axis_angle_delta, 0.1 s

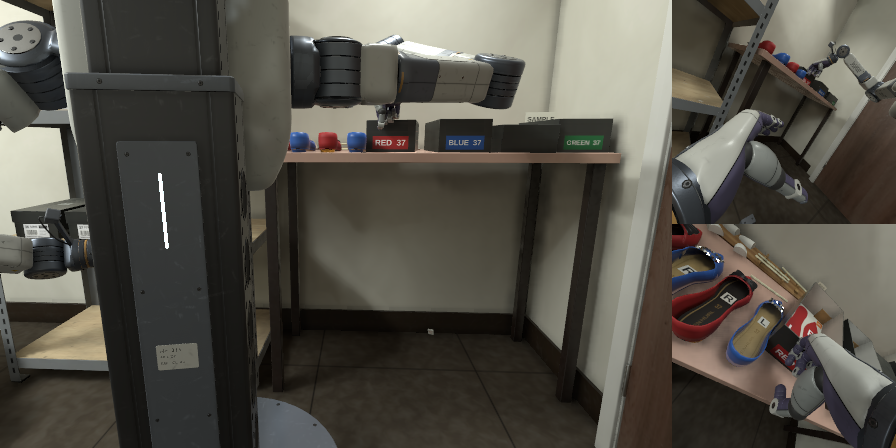R 526 -425 882, 1 0 -100, 97 -26 1, 19, tips 17 23 107, 17 70 108, 6 43 74, -10 40 66, -22 39 60. L 236 123 627, -29 -93 -24, -87 36 -34, 96, tips 15 12 123, 21 -106 124, 4 -106 125, -13 -107 122, -28 -104 102. Base. Camera -601 -124 854, 97 -14 -21, -15 -99 0

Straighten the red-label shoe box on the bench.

right position: 0.2 0.0 -0.1; rotation: 0.11 0.98 0.16 0.4; gripper: 2.0; thumb: 0.0 0.0 -0.1; index: 0.0 0.2 0.0; middle: 0.0 0.0 0.0; ring: 0.0 0.0 0.0; little: 0.0 0.0 -0.1
left position: 0.0 0.0 0.0; rotation: -0.09 0.99 -0.07 0.1
base: 0.4 -0.1 0.5
